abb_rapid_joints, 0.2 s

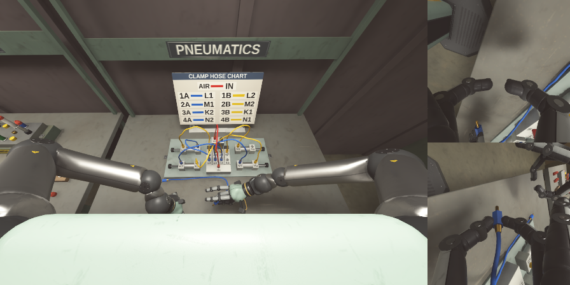R joints 55 48 -118 109 -12 11 49, 255 -22 92, -21 80 -56, 21 59 78, 8, tips 0 -15 143, 23 83 143, 0 10 144, -23 78 145. L joints 61 45 -119 133 -52 -51 2, 227 157 86, 8 -11 -99, 94 35 4, 15, tips 0 17 129, 23 -103 129, 0 -16 130, -23 -102 129. Torso joints 924. Base. Head 0 57. Camera 124 0 817, 54 0 -84, 0 -100 0
T_ROB_R: MoveAbsJ [55.2,47.9,-118.3,109.4,-11.6,10.8,48.8], vmax, fine, tool0;
T_ROB_R: g_MoveTo 7.6;
T_ROB_R: Set_thumb [0.0,-15.0,143.3];
T_ROB_R: Set_index [23.0,83.4,143.4];
T_ROB_R: Set_middle [0.0,10.3,143.9];
T_ROB_R: Set_ring [-23.0,77.9,144.8];
T_ROB_L: MoveAbsJ [60.8,45.4,-119.2,132.7,-51.9,-51.5,2.4], vmax, fine, tool0;
T_ROB_L: g_MoveTo 15.2;
T_ROB_L: Set_thumb [0.0,17.2,128.7];
T_ROB_L: Set_index [23.0,-102.7,128.9];
T_ROB_L: Set_middle [0.0,-15.6,130.3];
T_ROB_L: Set_ring [-23.0,-102.4,129.2];
Set_torso [923.7];
Set_base [0.0,0.0,0.0];
Set_head [0.0,57.2];

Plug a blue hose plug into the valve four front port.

T_ROB_R: MoveAbsJ [59.7,48.6,-120.4,113.1,-13.8,4.5,37.1], vmax, fine, tool0;
T_ROB_R: g_MoveTo 0.0;
T_ROB_R: Set_thumb [0.0,13.7,126.3];
T_ROB_R: Set_index [23.0,87.6,140.6];
T_ROB_R: Set_middle [0.0,-29.0,116.8];
T_ROB_R: Set_ring [-23.0,77.7,144.9];
T_ROB_L: MoveAbsJ [65.8,55.9,-122.1,133.9,-48.6,-45.6,-11.8], vmax, fine, tool0;
T_ROB_L: g_MoveTo 15.1;
T_ROB_L: Set_thumb [0.0,17.0,128.7];
T_ROB_L: Set_index [23.0,-103.0,128.6];
T_ROB_L: Set_middle [0.0,-15.7,130.0];
T_ROB_L: Set_ring [-23.0,-102.0,129.7];
Set_torso [922.4];
Set_base [-0.1,0.1,0.0];
